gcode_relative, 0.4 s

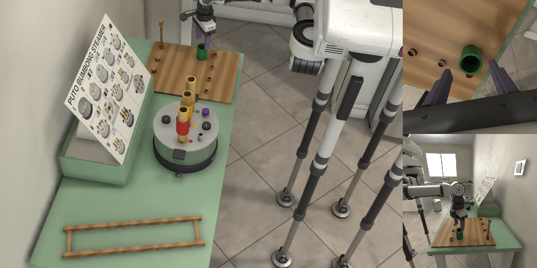R 618 -293 102, 0 0 -100, 59 -81 0, 61. Base. Camera 437 1314 1481, 6 -63 -77, -99 -16 5

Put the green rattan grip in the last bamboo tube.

G91 G1 X-0.1 Y0.0 Z-37.8 A-0.1 B-0.5 C0.0 S61.0
